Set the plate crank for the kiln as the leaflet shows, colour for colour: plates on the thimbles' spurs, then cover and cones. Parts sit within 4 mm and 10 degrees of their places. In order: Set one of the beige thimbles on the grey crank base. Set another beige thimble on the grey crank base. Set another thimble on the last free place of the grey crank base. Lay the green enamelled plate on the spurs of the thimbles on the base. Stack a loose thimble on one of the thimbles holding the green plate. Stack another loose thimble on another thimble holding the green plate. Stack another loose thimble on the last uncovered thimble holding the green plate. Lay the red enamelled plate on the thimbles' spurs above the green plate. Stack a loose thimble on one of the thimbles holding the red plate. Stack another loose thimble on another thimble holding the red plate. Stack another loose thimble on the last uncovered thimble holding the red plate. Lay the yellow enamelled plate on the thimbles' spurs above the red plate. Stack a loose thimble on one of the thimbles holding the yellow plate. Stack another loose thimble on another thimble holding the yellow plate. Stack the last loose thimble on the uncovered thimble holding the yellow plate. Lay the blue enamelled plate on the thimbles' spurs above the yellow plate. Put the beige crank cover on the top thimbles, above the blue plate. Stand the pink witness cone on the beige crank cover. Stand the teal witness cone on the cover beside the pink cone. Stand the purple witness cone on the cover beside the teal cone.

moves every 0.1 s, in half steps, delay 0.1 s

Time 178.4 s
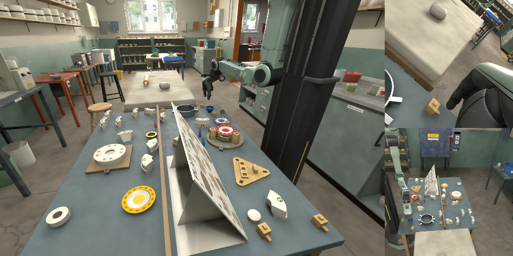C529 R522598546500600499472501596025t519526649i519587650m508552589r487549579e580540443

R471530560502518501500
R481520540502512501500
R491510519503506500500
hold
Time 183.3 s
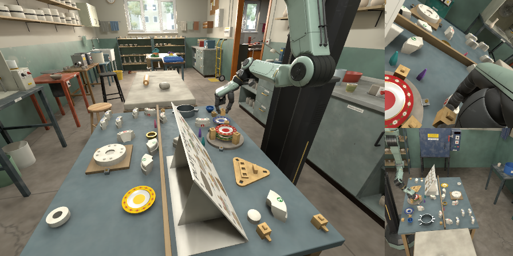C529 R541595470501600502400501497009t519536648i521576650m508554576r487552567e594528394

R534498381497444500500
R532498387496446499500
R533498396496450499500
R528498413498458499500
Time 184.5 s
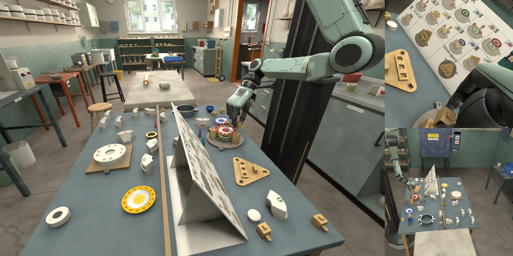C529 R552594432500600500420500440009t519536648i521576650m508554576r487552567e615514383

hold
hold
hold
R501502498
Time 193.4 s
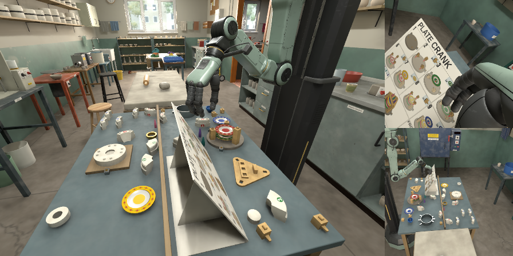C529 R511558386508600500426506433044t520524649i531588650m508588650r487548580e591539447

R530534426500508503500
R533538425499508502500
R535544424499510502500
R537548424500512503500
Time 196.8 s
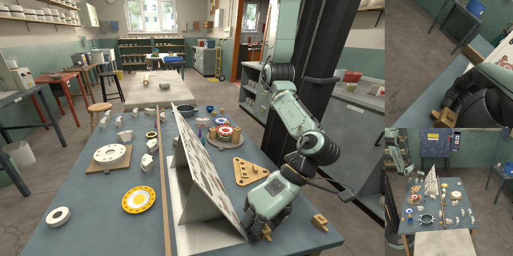C529 R548620322500600500406500466034t520530649i530583650m508583650r487548580e579537419

Ri500496500m500495500
Rt500504500i500496500m500495500
Rt500504500i500496500m500495500
Rt499499500i500495500m500500501
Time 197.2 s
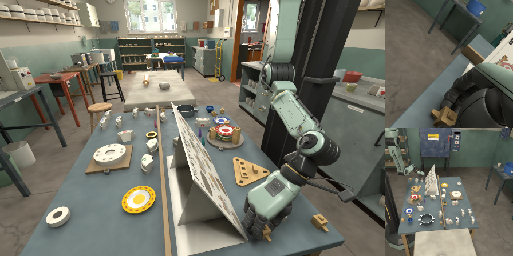C529 R548620322500600500406500466024t520534649i531578650m508577650r487548580e579537419

Rt500503499i500499500m500499500
Rt501511497i499497499m500496498r499500497
Rt502518495i499495498m500492497r500500496
R500496500t502518495i499493498m499492497
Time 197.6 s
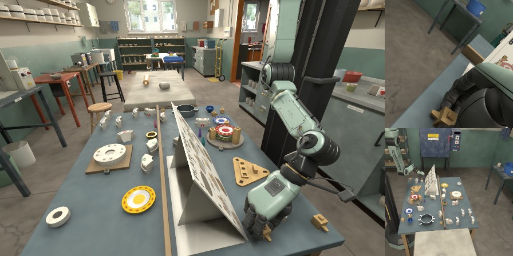C529 R548620322500600500406500466022t520535648i530577650m508577650r487548578e579537419

R500476500i499491497m499491496r500500497
R497450503r500500497
R486426517r500500497
R474412533501500498500t501517495m500492497r500501497
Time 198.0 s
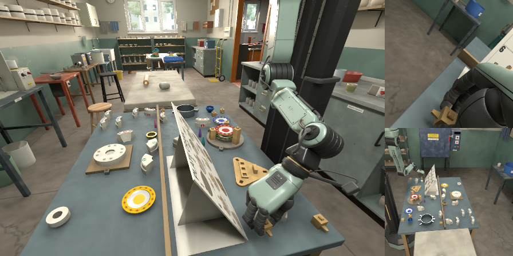C529 R547612322500600500406500466021t520536648i530576650m508576649r487548574e579538420

R461410548r500501497
R449416562503498497500
R442424569i499492498r500501497
R438428574501498498500
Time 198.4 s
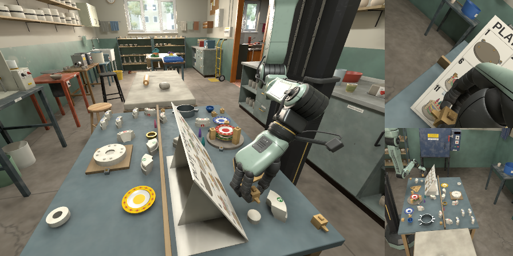C529 R538592334502600500406502465021t520536648i530576650m508576650r487549570e579540432

R436432577503498497500
R436436579r500502498
R436440579503500497500
R435442581503498497500
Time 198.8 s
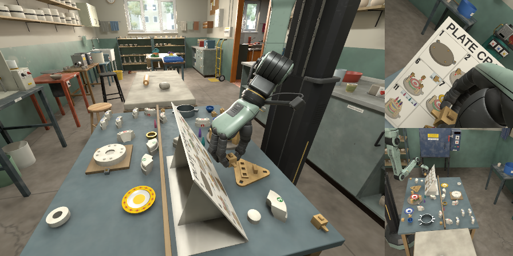C529 R524577351504600501407504464021t520536648i530576650m508576650r487551568e581540442

R438446584501498498500
R441452586501498498500
R448460587
R453464584501498498500
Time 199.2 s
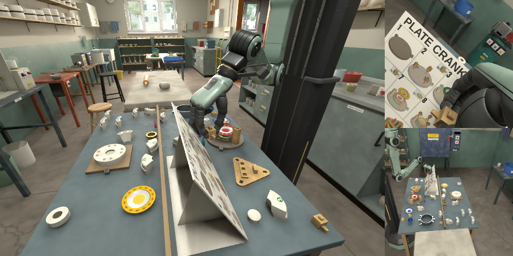C529 R511566370507600501408507462021t520536648i530576650m508576650r487552567e584540446

R460472585
R466480585498498499500
R470484583498498499500
R474490581500498500500
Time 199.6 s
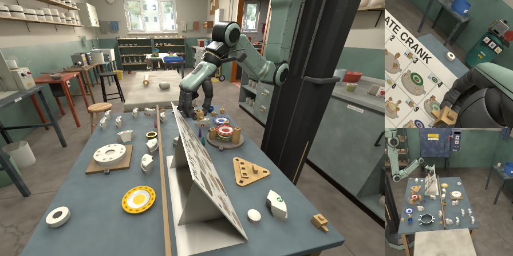C529 R503560389508600500409507460021t520536648i530576650m508576650r487552567e588540447

R480496581498498499500
R484498579498498499500
R487502579498496499500
R491508580498496499500
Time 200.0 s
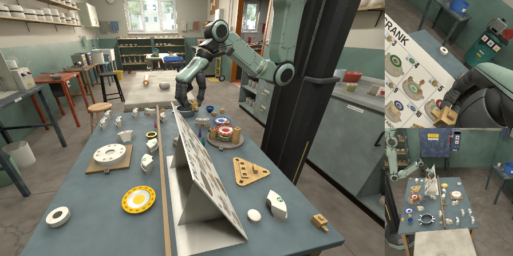C529 R499559407509600498410508458021t520536648i530576650m508576650r487552567e593539445

R494510580498498499500
R498514578498498499500
R501518578497496500500
R502520576496496499500
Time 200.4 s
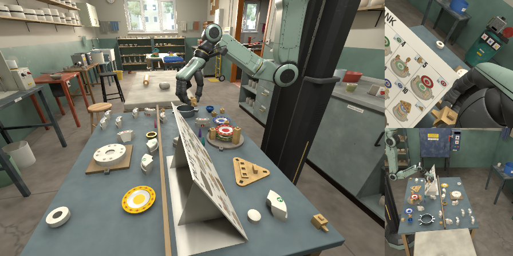C529 R499562425510599495411507455021t520536648i530576650m508576650r487552567e595539441

R507524578
R512528580498500499500
R518530582497504500500
R530534582499508502500
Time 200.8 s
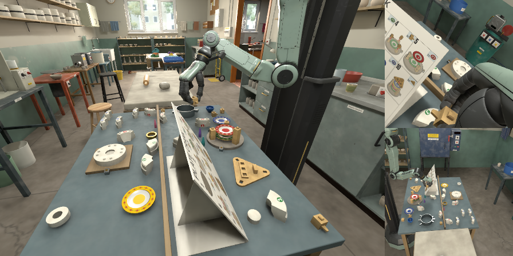C529 R501567443510599492411505454021t520536648i530576650m508576650r487552567e595539437

R539540580500512500500
R553544570502520501500
R563546558504526501500
R572546545506532502500
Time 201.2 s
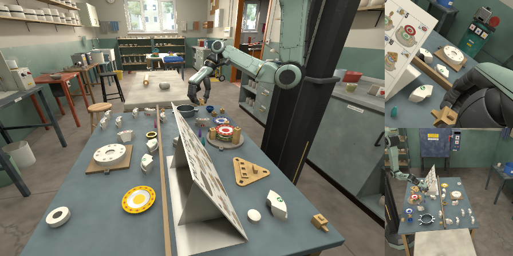C529 R511576459507599489406503465021t520536648i530576650m508576650r487552567e597538429

R577544530509536502500
R581544517510538501500
R574540506510536501500
R565532498510532501500
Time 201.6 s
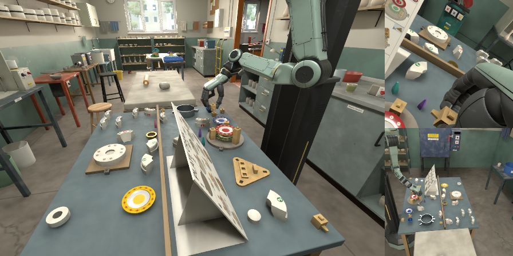C529 R528586465502600492400501492021t520536648i530576650m508576650r487552567e604532409

R561528494508530499500
R559526493508530499500
R553524491508528499500
R543518490507522498500
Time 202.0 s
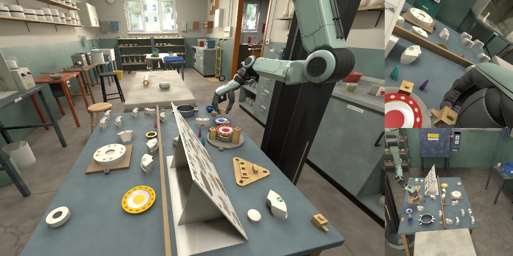C529 R541592464499600497401499515021t520536648i530576650m508576650r487552567e602523389

R524510494
R507502498501504498500
R502500501
hold
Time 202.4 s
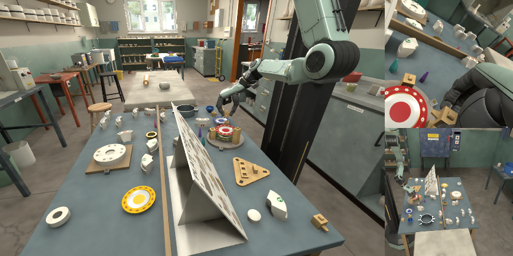C529 R545594463499600500403500523021t520536648i530576650m508576650r487552567e596518380

hold
hold
hold
hold
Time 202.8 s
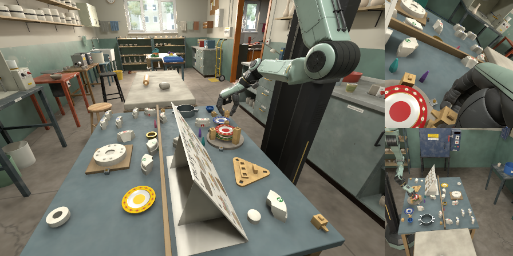C529 R545594463500600500403500523021t520536648i530576650m508576650r487552567e596518380

R504512501499496502500
R506526500
R503530500499498502500t502517495i499491497m499493498
R502526501
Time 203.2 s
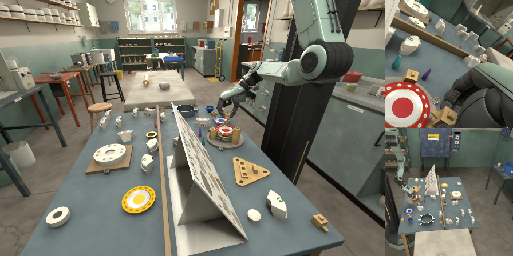C529 R545598463499600499402499521021t520536648i530576650m508576650r487552567e592519380

R502520501
R500516500
R500508500
hold
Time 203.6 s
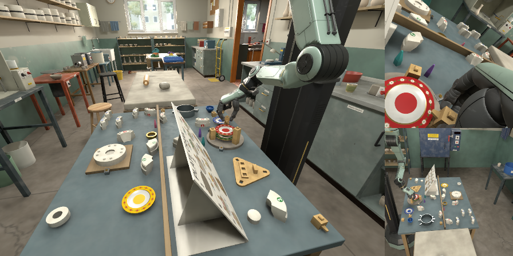C529 R546602464499600499402499521021t520536648i530576650m508576650r487552567e591520382

hold
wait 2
Rt501509498i500495499m500496499
Rt500499500i500499500m500499500
Ri500501500m500501500
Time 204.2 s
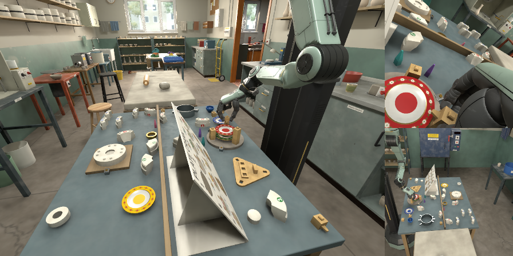C529 R546602464499600499402499521021t520536648i531576650m508576650r487552567e590520382

hold
Rt500500499i500501500m500501500
Rt500499500i500501500m500501500
Rt500495500i500505500m500506500r500500501
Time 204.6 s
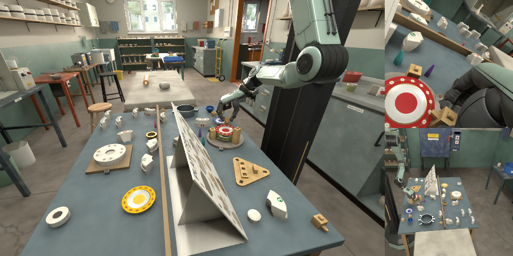C529 R546602464499600499402499521024t520534648i531578650m508578650r487552567e591520382

R500496500t500491500i500509500m500510499r500498505
R500478500t500492500r500498506
R499456502i500505500m500505500r500499506
R493444508r500499507
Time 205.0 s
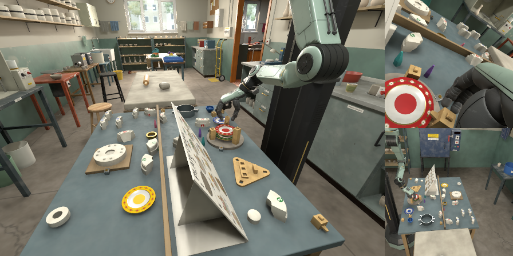C529 R546600464499600499402499521041t520526648i531586650m508586649r487550571e591520381

R486444517500502500500r500499506
R473460534499506502500r500499504
R458478551499508502500r500499502
R446486562500510500500
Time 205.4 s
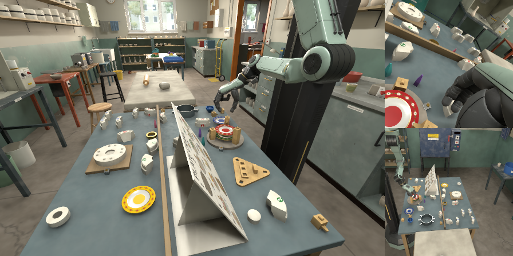C529 R542589468498600499403499523044t519525648i531587650m508588650r487549579e597521384

R434490570500514500500
R424494577500520500500
R418498582498528499500
R415498582500534497500
